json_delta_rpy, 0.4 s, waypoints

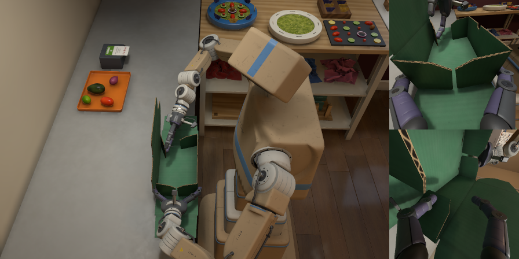R 382 -43 76, 26 86 -44, -7 48 88, 71, tips 0 -44 146, 0 44 147. L 330 114 34, -1 -94 -35, -100 1 -1, 126, tips 0 86 138, 0 -87 137. Base. Camera 225 843 1219, 3 -65 -76, -100 -5 0

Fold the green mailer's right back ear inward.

{"right": {"position": {"x": -24.4, "y": -18.3, "z": -1.3}, "rotation": {"roll": -0.9, "pitch": -5.6, "yaw": 3.1}, "grip": 0.57, "thumb": {"thumb_x": 0.0, "thumb_y": -1.1, "thumb_z": 0.0}, "index": {"index_x": 0.0, "index_y": -0.8, "index_z": 0.5}}, "left": {"position": {"x": -0.3, "y": 0.3, "z": -0.3}, "rotation": {"roll": 0.0, "pitch": 0.2, "yaw": -0.2}, "thumb": {"thumb_x": 0.0, "thumb_y": -16.5, "thumb_z": 6.7}, "index": {"index_x": 0.0, "index_y": 24.4, "index_z": 10.1}}, "base": {"forward": -0.1, "left": 0.1, "turn_left": 0.0}}
